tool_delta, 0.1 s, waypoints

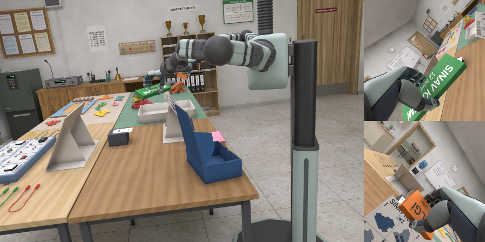R -18 195 1666, -42 91 -2, -91 -42 -5, 51, tips 12 8 105, 17 74 108, 3 71 106, -10 71 102. L -141 197 1253, -33 91 25, 73 42 -55, 45, tips 13 -9 105, 18 -66 105, 4 -66 105, -10 -66 102. Base. Camera 1355, -3 27 96, 100 10 0

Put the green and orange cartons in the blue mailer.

R499499500501500499485t498515498i500500500m501488498r500499500 L501500499500499500486t501481497i500510499m499505499r499502500 B450493567
